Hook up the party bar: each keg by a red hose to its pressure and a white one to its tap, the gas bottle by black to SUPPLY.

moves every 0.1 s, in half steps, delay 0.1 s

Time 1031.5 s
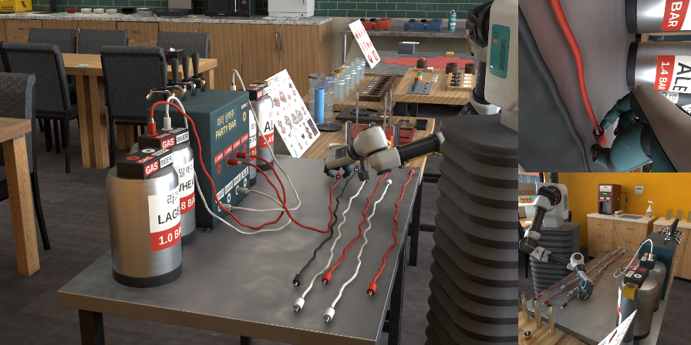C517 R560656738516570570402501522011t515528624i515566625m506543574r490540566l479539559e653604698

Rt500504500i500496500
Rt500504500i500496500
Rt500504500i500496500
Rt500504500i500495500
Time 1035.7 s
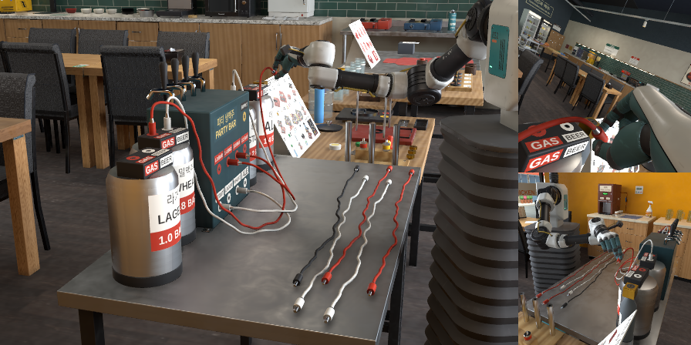C517 R509579771451577541481444581003t515535624i516560625m506545563r490543556l478542551e614581720

R451478521452486525500
R455488518451484521500
R460498515450480519500
R465504512450478519500
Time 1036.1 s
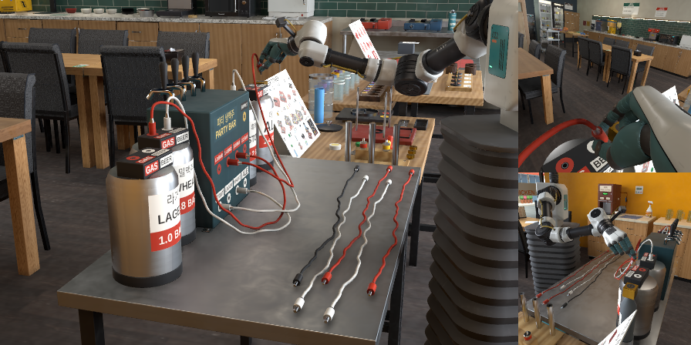C517 R498576774435576506477474594003t514535624i516560625m506545563r490543556l478542551e607574722

R472510509455478518500
R479512505461478517500
R487508502471484515500
R494504499481490511500
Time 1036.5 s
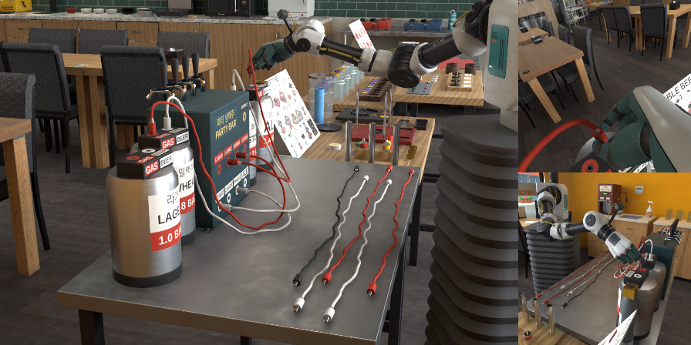C517 R492578775428564475465498594003t514535624i516560625m506545563r490543556l478542551e604569723

R499502496t504516495i502485495
R502498496497498502500t504510497i501491497
Rt503508498i500493498
hold
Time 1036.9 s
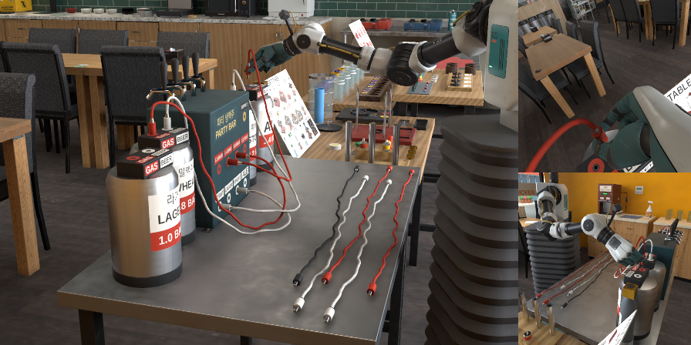C517 R492579775427561470463502593004t515534624i516561625m506545563r490543556l478542551e604568723

hold
hold
R504496495
R506496494
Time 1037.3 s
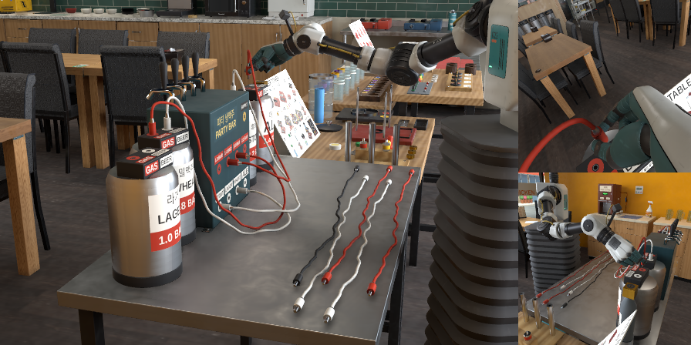C517 R492579775427561470463502593004t515534624i515561625m506545563r490543556l478542551e604568723

R507496496
hold
hold
R501498480497500499500
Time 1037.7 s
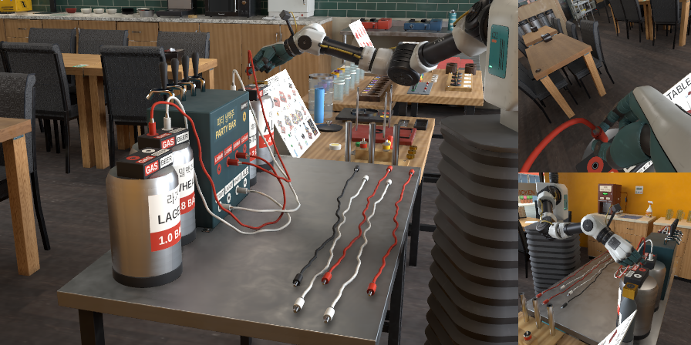C517 R492579774427561470463501593004t515534624i515561625m506545563r490543556l478542551e605568723

R498504465492500498500
R496510462489500498500
R496512469490500499500
R499514481
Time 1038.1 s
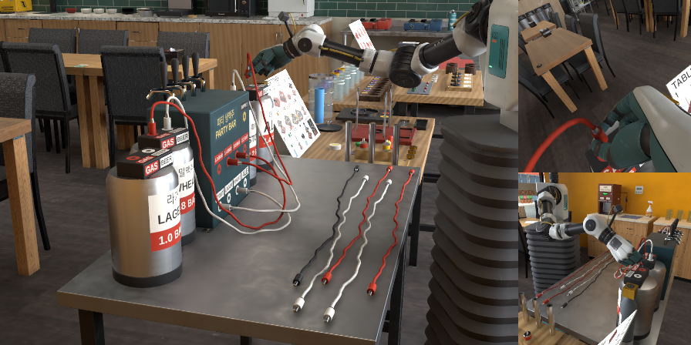C517 R491582768427560466463508593004t515534624i515561625m506545563r490543556l478542551e606570723

R503512493497500499500
R503508498
R503506498
R505506497
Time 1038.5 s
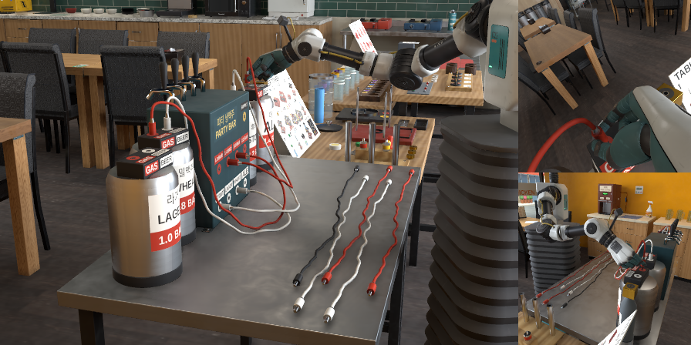C517 R491585767427559465463509593004t515534624i515561625m506545563r490543556l478542551e606572722

R503502498
R502498496
R502498496
hold
